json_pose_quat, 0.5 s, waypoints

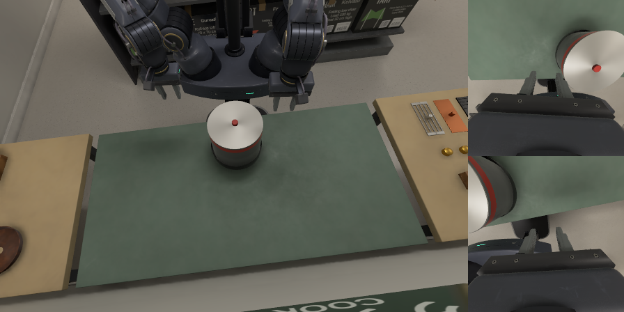R 278 -220 237, -1 0 -100, 0 -100 0, 41. L 369 151 276, 0 -1 -100, 0 -100 1, 40. Base. Camera 773 17 831, -40 -3 -92, 1 100 -4
{"right": {"position": [0.278, -0.220, 0.237], "rotation": [0.001, 1.000, 0.000, -0.004], "gripper": 0.041}, "left": {"position": [0.369, 0.151, 0.276], "rotation": [0.004, 1.000, -0.002, 0.000], "gripper": 0.040}, "base": [0.000, 0.000, 0.000]}

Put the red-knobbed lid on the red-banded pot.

{"left": {"position": [0.369, 0.167, 0.279], "rotation": [0.001, 1.000, -0.002, 0.000]}}
